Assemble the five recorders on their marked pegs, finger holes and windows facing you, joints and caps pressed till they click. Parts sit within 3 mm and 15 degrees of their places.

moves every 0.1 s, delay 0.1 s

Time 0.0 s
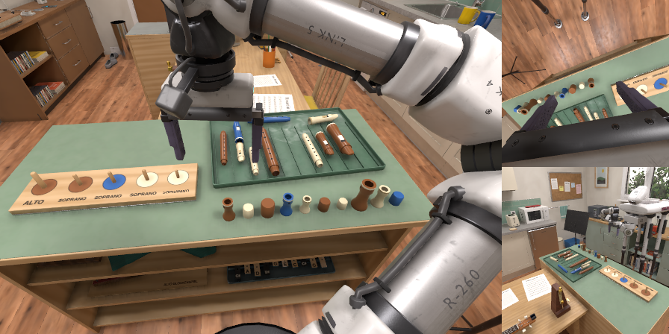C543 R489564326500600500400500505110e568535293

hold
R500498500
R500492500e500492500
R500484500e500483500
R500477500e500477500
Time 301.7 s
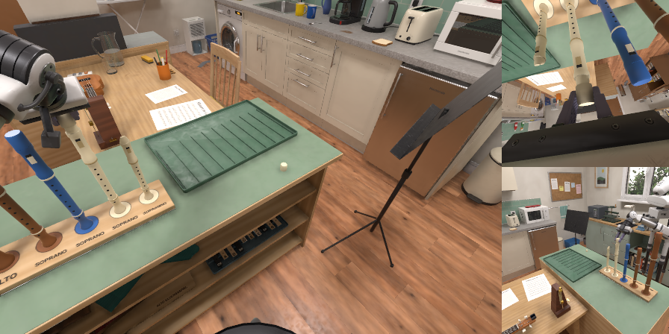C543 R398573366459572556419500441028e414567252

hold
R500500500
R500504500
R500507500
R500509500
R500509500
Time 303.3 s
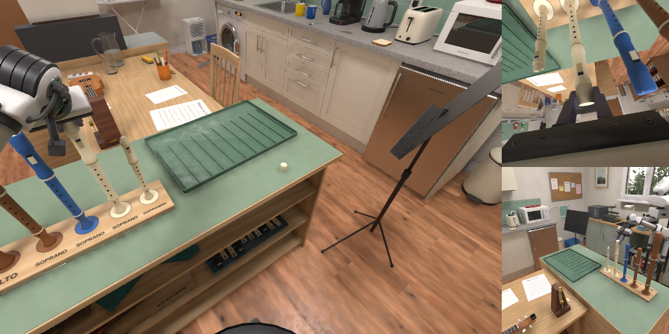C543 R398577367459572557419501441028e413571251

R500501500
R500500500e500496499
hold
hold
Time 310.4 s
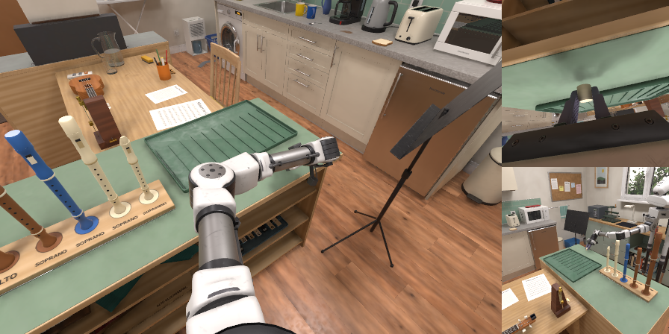C543 R529647418459572556419500441024e479589333

R471458488e465477491
R463462485e460479487
R459467483
R457470482
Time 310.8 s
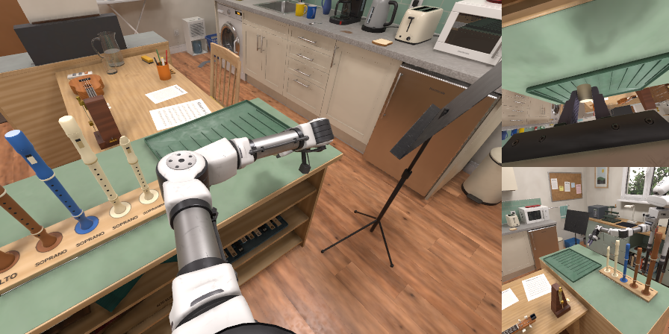C543 R516630413460572556419501441024e463580328

R456473481e458486477
R455474481e460484474
R455474480e462484472
R454475480e463487469
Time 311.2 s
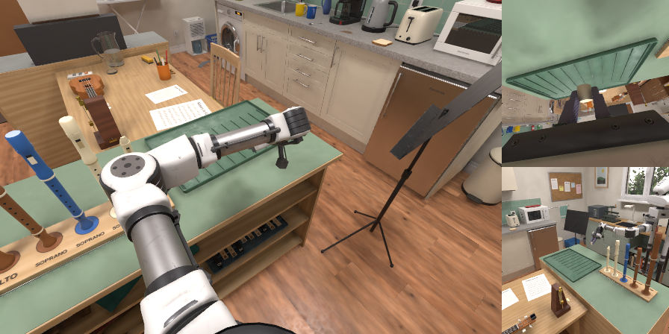C543 R498619404460572556419501441024e446575317

R454475481e465488467
R455474481e468488466
R455474481e470488464
R455475481e472491463
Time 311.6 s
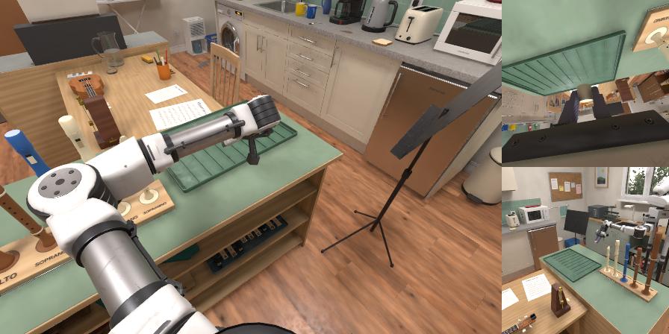C543 R478607396460572557419501441024e432569302

R455475480e474492461
R455475480e477490460
R454475481e480491460
R454474481e482493460
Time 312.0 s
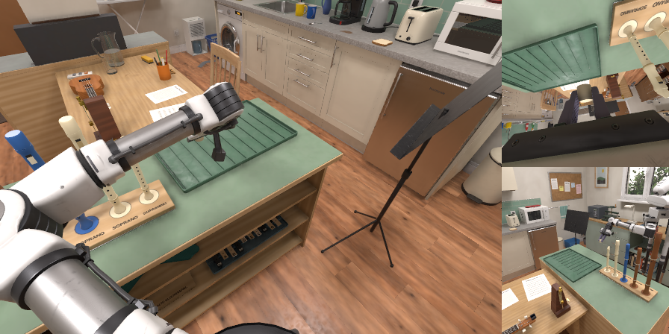C543 R459596387460572557419501441024e422565285

R454475481e485496462
R454476481e487496462
R453478483e490497465
R450483487e492501469
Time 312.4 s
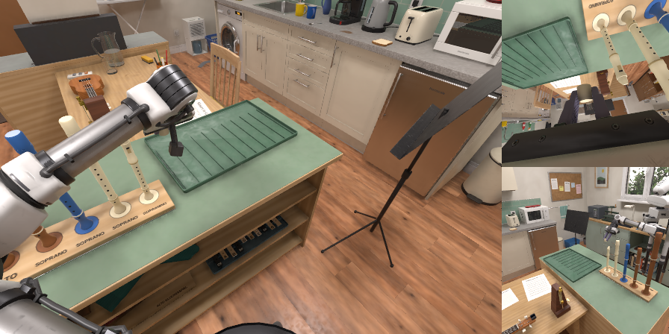C543 R439586379460572557419501441024e417564268

R450490492e494503474
R459502501e496507485
R472511508e498509496
R485514510
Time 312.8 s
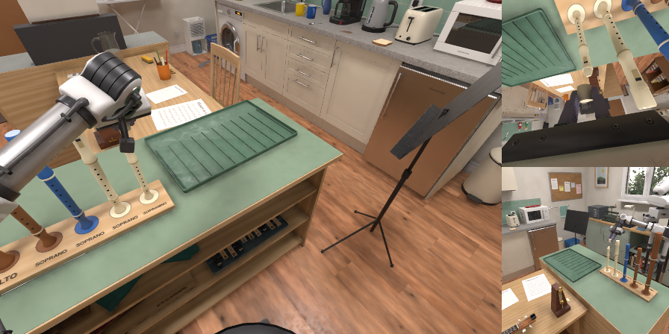C543 R421583377460572557419501441024e415567262

R493511507
R497505504
R499502502
hold
